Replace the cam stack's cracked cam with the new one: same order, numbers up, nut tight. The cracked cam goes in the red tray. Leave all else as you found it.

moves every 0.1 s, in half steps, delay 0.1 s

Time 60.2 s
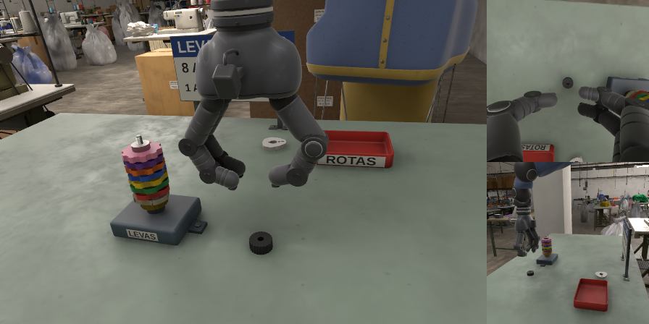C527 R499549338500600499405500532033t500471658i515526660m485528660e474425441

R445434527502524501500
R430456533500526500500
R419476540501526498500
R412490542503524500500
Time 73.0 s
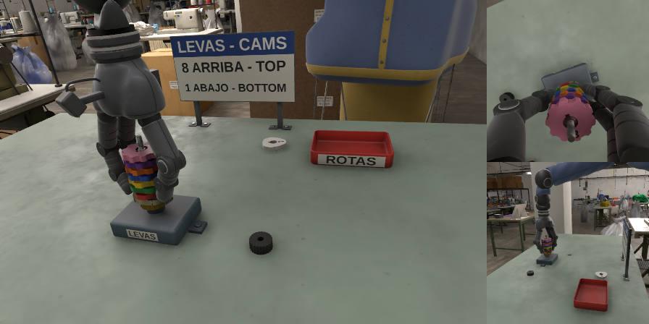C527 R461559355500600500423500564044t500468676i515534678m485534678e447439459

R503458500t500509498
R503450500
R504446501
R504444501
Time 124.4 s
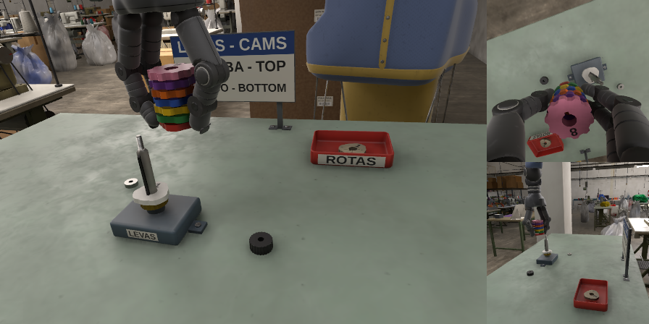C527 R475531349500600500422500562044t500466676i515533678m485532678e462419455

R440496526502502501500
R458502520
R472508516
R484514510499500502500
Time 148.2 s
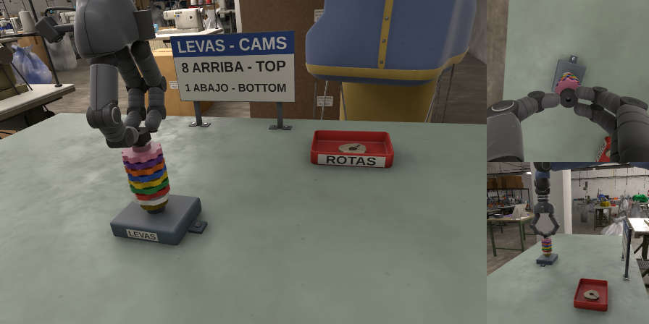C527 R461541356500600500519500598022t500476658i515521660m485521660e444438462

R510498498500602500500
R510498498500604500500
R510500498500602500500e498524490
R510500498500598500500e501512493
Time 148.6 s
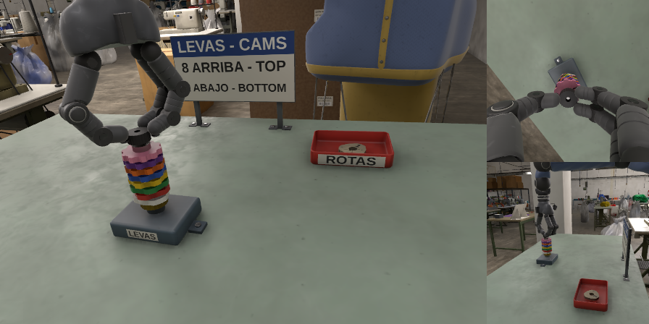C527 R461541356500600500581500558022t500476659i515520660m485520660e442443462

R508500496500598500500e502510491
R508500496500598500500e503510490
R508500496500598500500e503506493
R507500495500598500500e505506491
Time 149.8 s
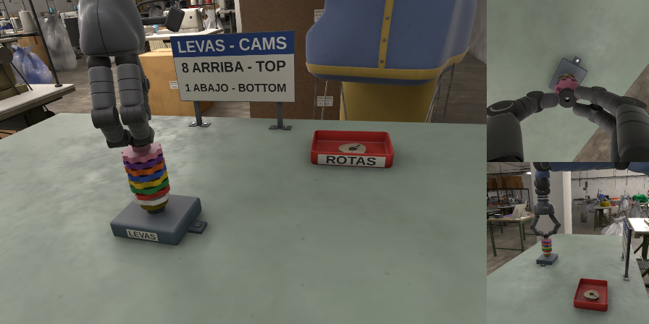C527 R461541356500600500503500400022t500475659i515519660m485519659e442444461

R506500499500598500500e502508494
R506500499500598500500e501508496
R506500499500574500500
R506500499500536500500
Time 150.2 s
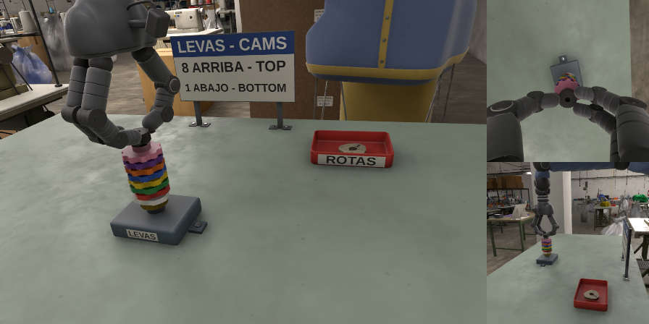C527 R461541356500600500437500422022t500475659i515519660m485520659e442444462

hold
hold
R508500499500494500500t500504499i500498499m500496499e508492493
R508500499500490500500t500501500i500499500m500499500e510482498
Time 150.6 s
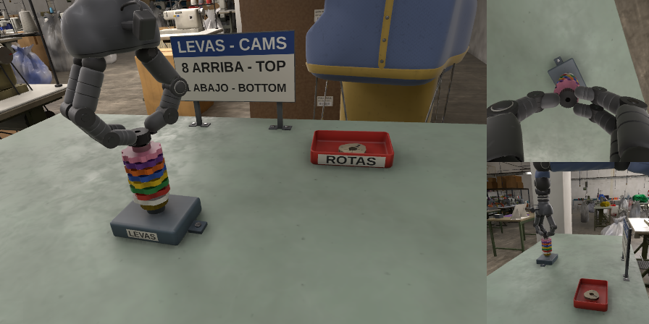C527 R461541356500600500425500433022t500476659i515520660m485520659e442445462

R508500499500488500500t500499500i500501500m500501500
R507500501500480500500t500497500i500502500m500502500
R507500501500450500500t500496500i500504500m500503500
R504498501500420500500t500495500i500505500m500504500e508484496
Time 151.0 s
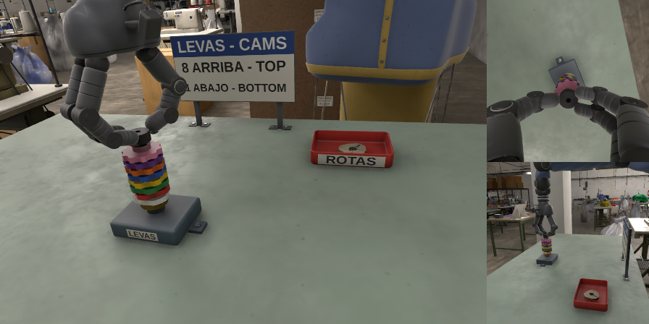C527 R462541356500600500432500427024t500475659i515521660m485522660e443442462

R503498503500404500500t500497500
R502496501500400500500t500499500i500504500m500503500
R502496501500400500500e514478496
R500496500500402500500t500501500
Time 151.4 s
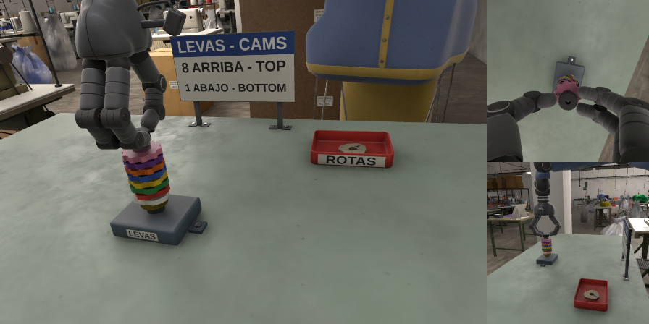C527 R462542356500600500491500400033t500470659i515525660m485526660e444438462

R502498501500402500500e517476495
R502498501500402500500
R503498500500400500500
R503496500499398502500e518474494
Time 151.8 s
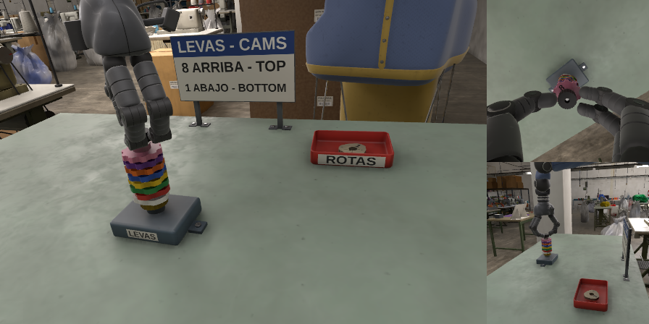C527 R461542356500600500560500420033t500471659i515527660m485527660e447431462

R503498500499398502500
R503498500500396500500e523470493
R503498500500396500500
R504496498500396500500
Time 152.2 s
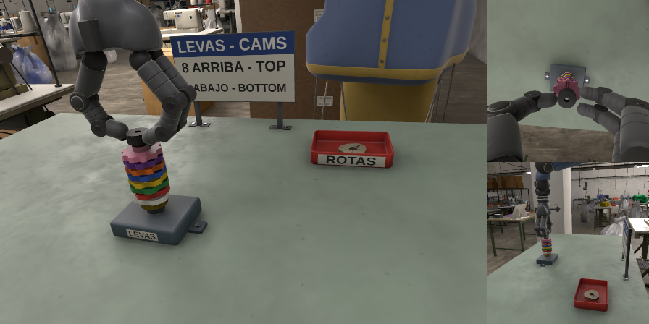C527 R461542356500600500599500483033t500471659i515527660m485527660e452424462

R503496500500396500500e528470491
R503498500500394500500
R503496500498392499500e533468491
R504498501498392499500
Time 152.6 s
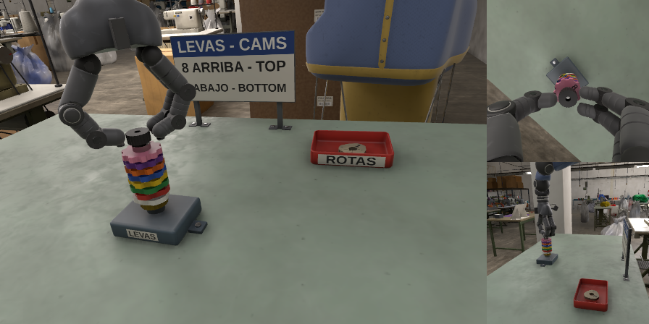C527 R461542355500600500582500558033t500471659i515527660m485527660e458417460

R504496501499392502500
R504498501499392502500
R504498501500392500500e541470487
R504498501500394500500
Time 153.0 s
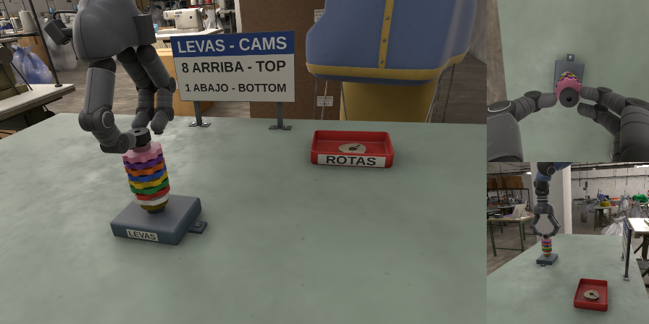C527 R462542355500600500515500599033t500471659i515527660m485527660e465409459

R504496501500398500500
R504496501498402499500e512494494
R503498503498402499500e495506496
R500498503498402499500e493510497
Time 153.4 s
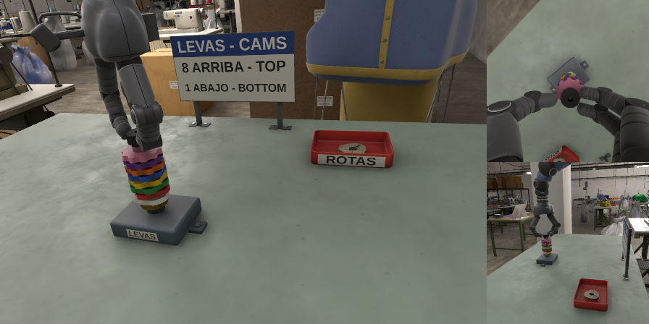C527 R462542355500600501443500582033t500471659i515527660m485527660e473403458

R503498503500404500500e497510495
R504498501500404500500e497510495
R504498501499406502500e498508493
R504498501499410502500e498506496
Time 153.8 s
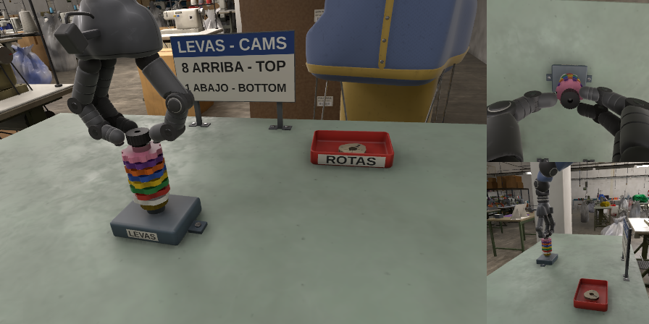C527 R462542355500600500403500524033t500471659i515527660m485527660e472403458

R504496501500440500500
hold
hold
hold
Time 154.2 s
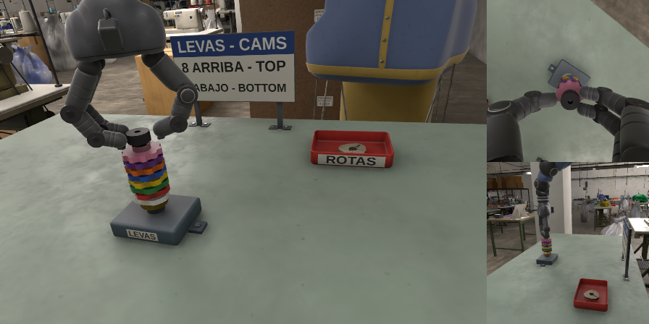C527 R462542355500600500402500480033t500471659i515527660m485527660e473403458

R502498501500506500500t500506500i500495500m500495500e484518497
R502498501500510500500e478522498
R502498501500512500500i500495500e484520497
R503498500500518500500t500503500i500495500m500502500
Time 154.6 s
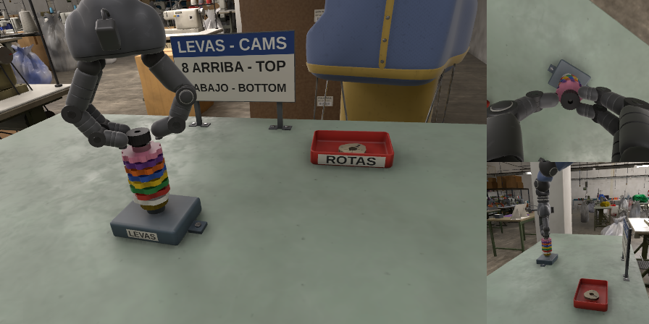C527 R462542356500600500401500484027t500475659i515524660m485524660e470404459

R504496498500552500500t500497500i500499500m500499500
R504496498500588500500t500501498i500497498m500496498
R503498500502606501500t500504497i500495497m500493498
R503500500502610501500t500508496i500492496m500490496
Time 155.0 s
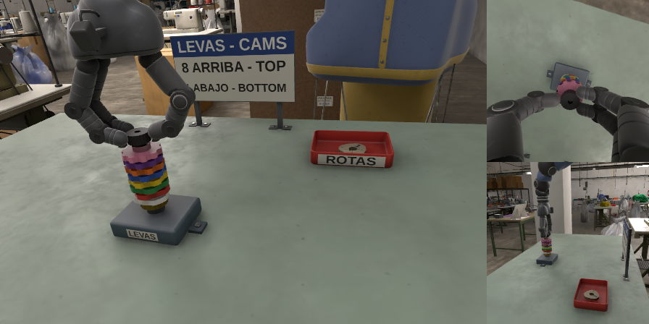C527 R462542355500600500402500520026t500476658i515522661m485525661e466409460

R506498499500610500500i500493497
R506498499500610500500t500507497i500492497m500490497
R506498499500608500500
R506498499502606501500t500507497e477540494
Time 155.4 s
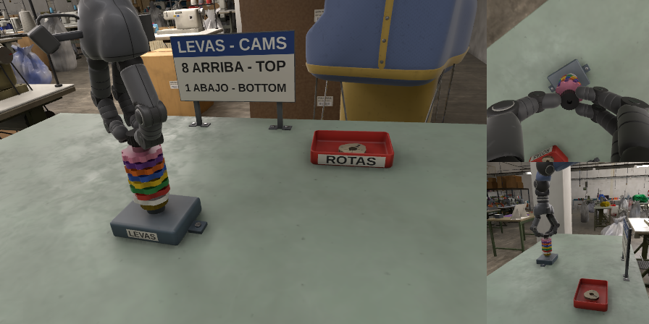C527 R461542355500600500447500585022t500478657i515521660m485523660e457417461

R506498499502604501500
R507498498500604500500m500491496
R508498499499604502500
R506498499499604502500e481538498
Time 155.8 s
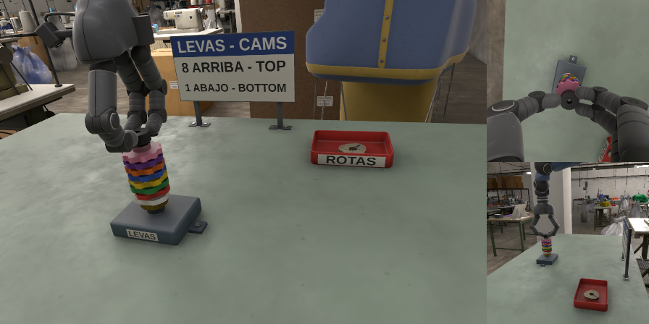C527 R461542355500600501522499598022t500478658i515521660m485523661e452425461

R507498498500604500500
R507498498500604500500
R507498498500604500500
R508498496499600502500e489530494
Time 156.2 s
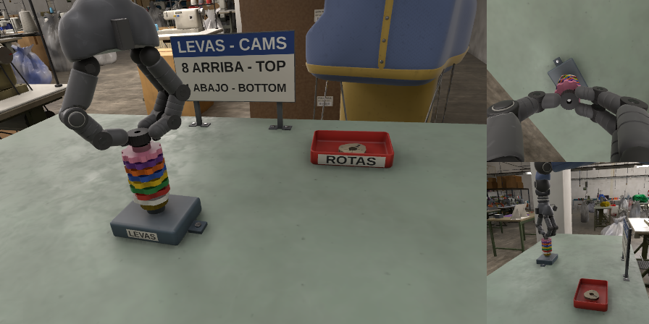C527 R460542356501600500584499555022t500477658i515520660m485523660e447432462

R508498496499600502500e492526494
R507498495500600500500
R505498497500600500500
R505498497502600501500
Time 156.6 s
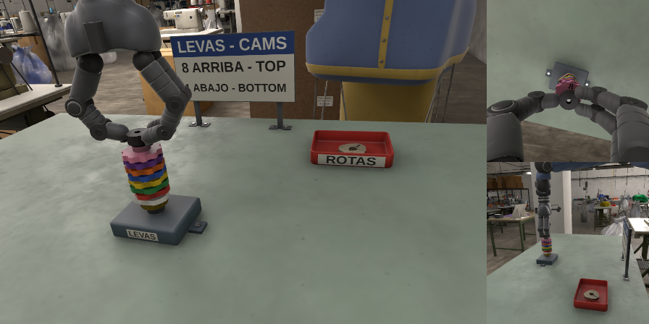C527 R461542356501600500599499484022t500477658i515520660m485522660e444438462

R505498497502598501500e498526490
R505498497500598500500
R505498497500600500500
R505498497500598500500e499520492
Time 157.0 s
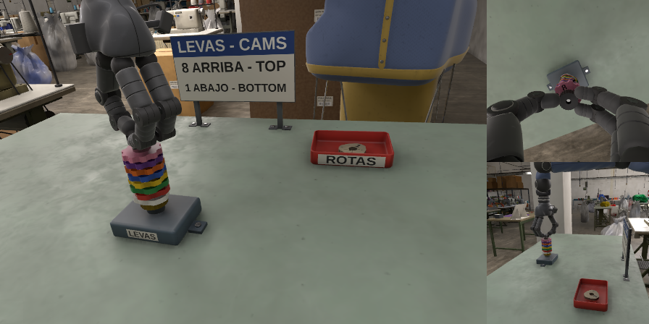C527 R461543356500600500563500422022t500476658i515519660m485522660e442444462

R505498497502596501500e505506491
R505498497502596501500e505506491
R504498498500596500500e503504493
R504498498500596500500e504502495
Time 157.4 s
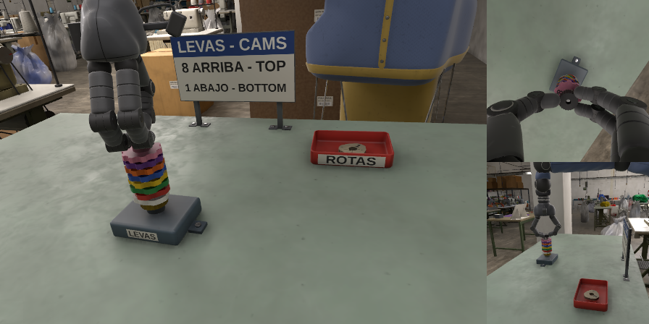C527 R461543356500600500496500400022t500476658i515519660m485522660e441446462

R504498498500596500500e503506493
R506498499500590500500e503506493
R506498499500558500500
R506498499500522500500
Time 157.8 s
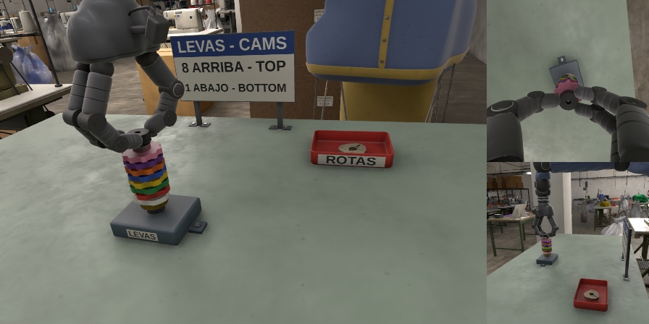C527 R462543356500600500433500426022t500476658i515519660m485522660e441446462

hold
hold
R504498501500494500500t500507497i500496498m500493497e505496494
R503498500501490498500t500503499i500498499m500497499e509486495
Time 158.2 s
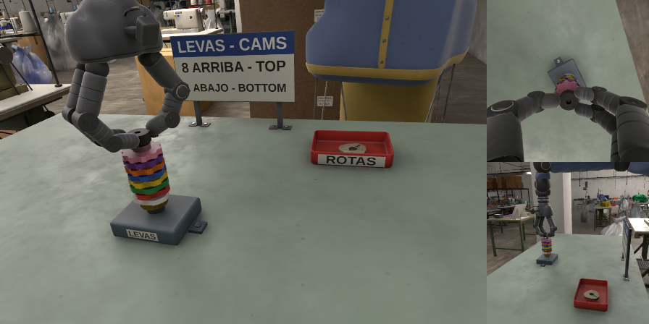C527 R462543356500600500425499433022t500477658i515519660m485522660e441446462

R503498500501488498500t500499500i500501500m500501500
R503500500500480500500t500498500i500502500m500502500
R503500500500450500500t500497500i500504500m500504500
R502498501500420500500t500496500i500504500m500504500e508484496
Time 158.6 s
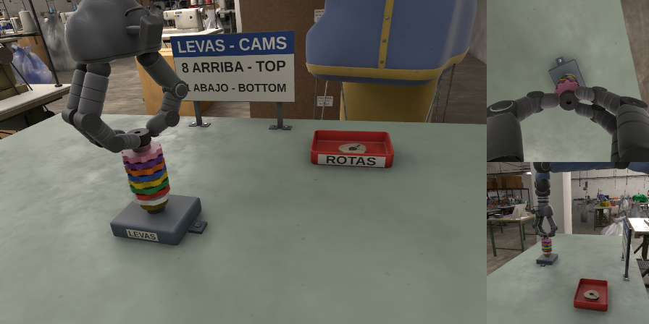C527 R462543356500600500432500426024t500475658i515520660m485523660e442443462

R502496501500404500500
R502496501499402502500i500503500e513474497
R502498501500402500500i500503500
R502496501500400500500t500500501i500503500
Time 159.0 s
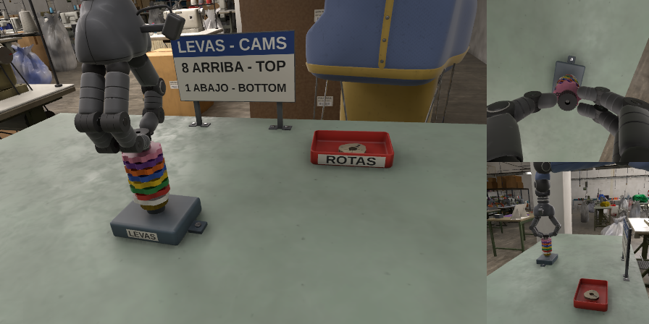C527 R462543356500600500491500400032t500471658i515524660m485527660e444438462

R502498501500400500500e514478496
R502496501500402500500
R503494500500400500500
R503498500500398500500e519474495
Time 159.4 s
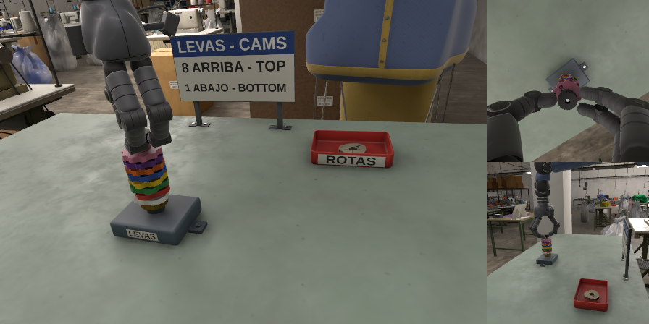C527 R461543356500600500560500420033t500471659i515527660m485527660e447432462

R501498498499398502500
R503496500499396502500
R503496500500396500500e523470493
R503498500500396500500
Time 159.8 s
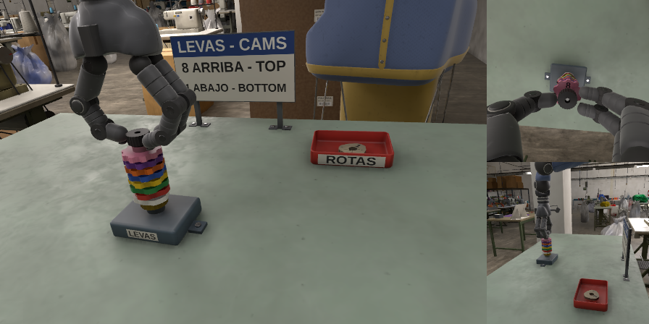C527 R461543355500600500599500483033t500471659i515527660m485527660e451426462

R504496498500396500500
R504498498500394500500e530470491
R503496500498392499500
R504496501500392500500
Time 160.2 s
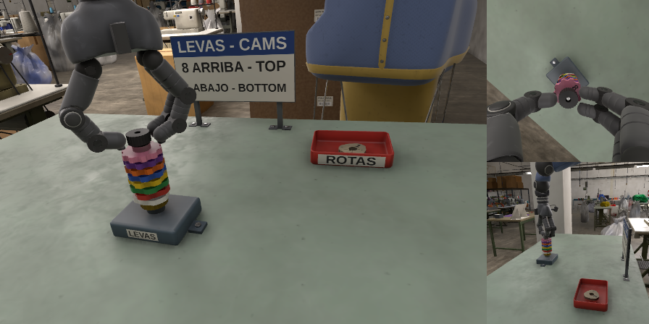C527 R461543355500600500582500557033t500471659i515527660m485527660e457418460

R504496501500392500500e538468487
R506498499500390500500
R503496500498392499500
R504496501498396499500
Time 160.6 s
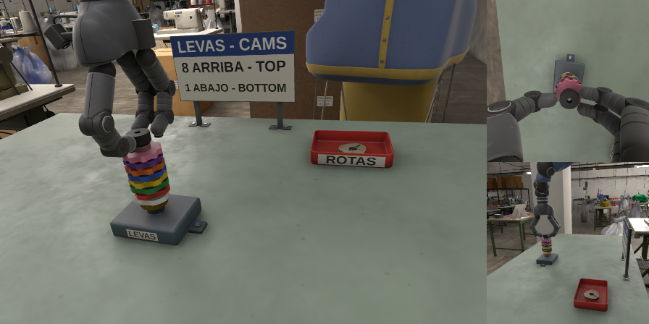C527 R461543355500600501515499599033t500471659i515527660m485527660e465410459

R503496503497398500500
R505498504499402502500e522488492
R504496501500404500500e506502492
R504498501500406500500e498508493
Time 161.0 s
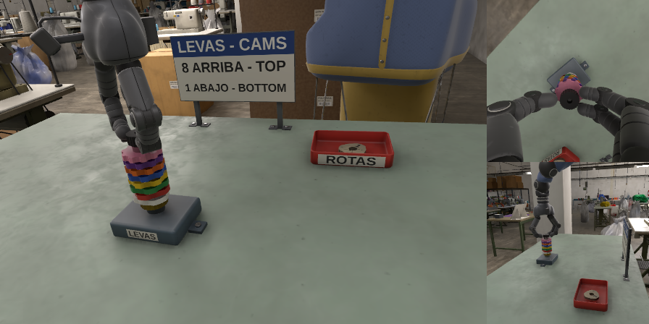C527 R462543355500600500443500582033t500471659i515527660m485527660e472404458

R502498501500406500500e497508495
R503498503500406500500e498508496
R504496501500406500500e498508496
R504496501500406500500e498508496
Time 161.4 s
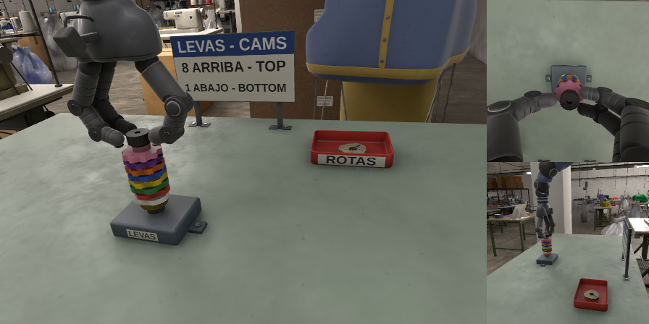C527 R462543355500600500403500526033t500471659i515527660m485527660e472404458

R502498501500436500500
R502498501500474500500
hold
hold
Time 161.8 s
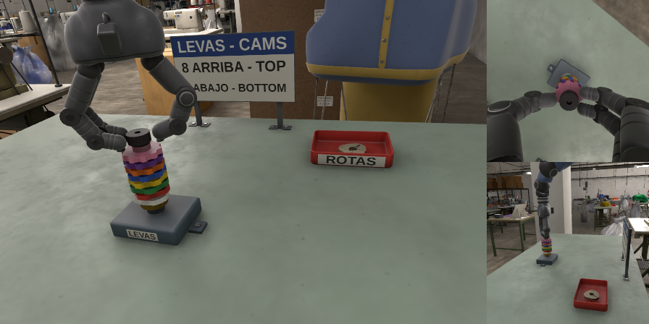C527 R462543355500600500402500480033t500471659i515527660m485527660e472404458

R504498501500506500500t500503500i500497500m500497500e485518496
R506498499500510500500t500506500i500495500m500495500e478522498
R504498501500512500500i500495500m500495500
R503496500500520500500i500495500m500499500
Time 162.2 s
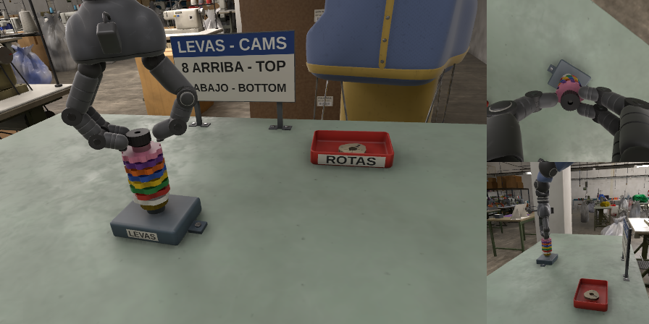C527 R462543355500600500401500483029t500474659i515525660m485525660e470405458

R504496498500552500500t500502500i500495500
R504496498500588500500t500497500i500499500m500499500
R503498500500606500500t500501498i500498498m500495498
R504498501502610501500t500504497i500495497m500492497
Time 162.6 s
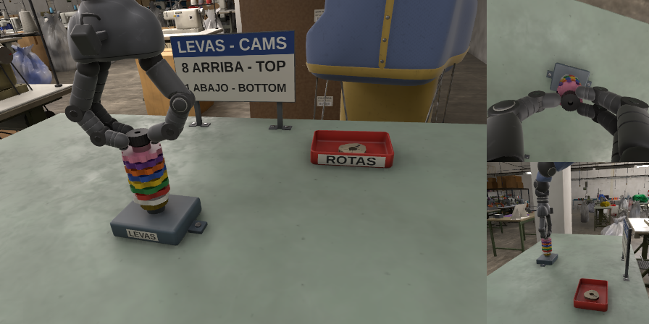C527 R462543355500600500402500520024t500477659i515521661m485526661e465409459

R504498501502610501500t500508496i500493496m500490496
R506496499502610501500
R506496499500608500500t500507497i500492496m500491496e474542497
R506496499499606502500
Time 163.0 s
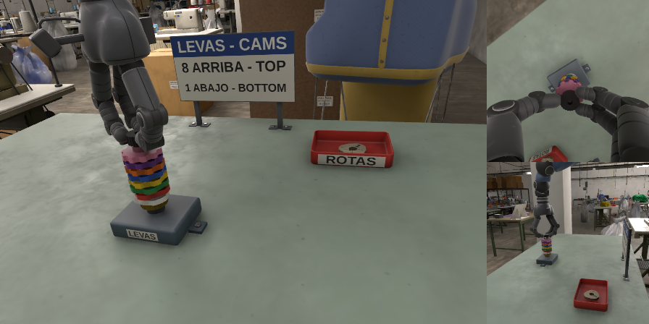C527 R461543355500600500447500585021t500478657i515521660m485523660e457418460

R506494499500604503500i500492497
R506494499502604501500
R508494499500604500500
R508494499500604500500e481538495
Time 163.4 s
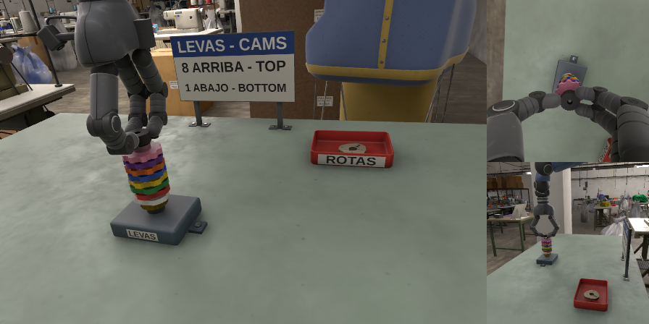C527 R461543355500600500522500598021t500478657i515520660m485523660e452425461

R508494499500606500500
R508494499502606501500
R508494499502602501500e489536491
R508494496500600500500
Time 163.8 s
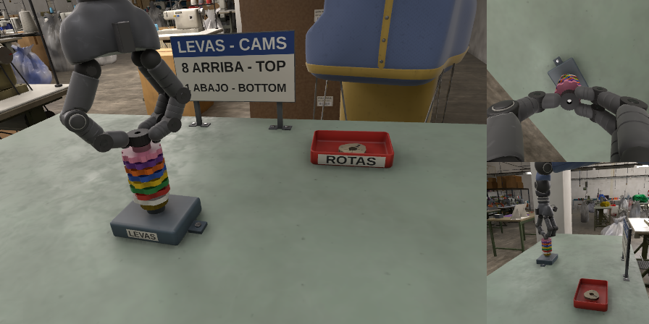C527 R460543356500600500584500554021t500478657i515520660m485522660e447433462

R508494496500600500500e491530495
R507494498500600500500e493530492
R508494496500600500500
R508494496500600500500
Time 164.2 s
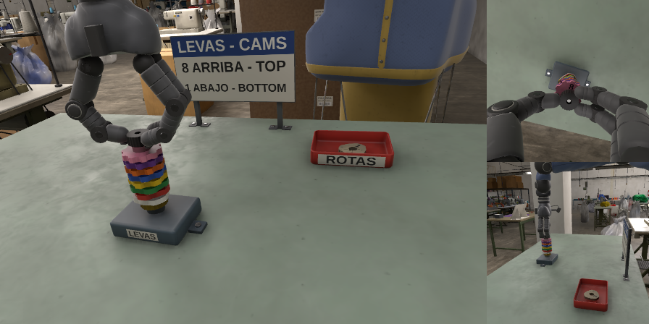C527 R461543356500600500599500484021t500477658i515519660m485521660e444439462

R508494496501600498500e498526490
R508494496501600498500e499524489
R508494496500600500500e498524490
R508494496500598500500e499518492
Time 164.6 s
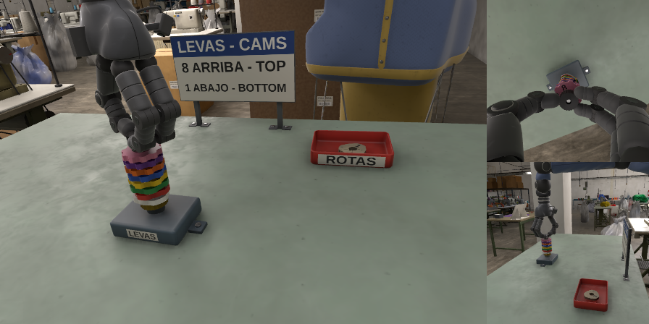C527 R461543356500600500562500422021t500477658i515519660m485521660e442444462

R507494498500596500500m500494498e502512491
R507494498500596500500e503506493
R508494496500596500500e505502494
R508494496500594500500e505502494
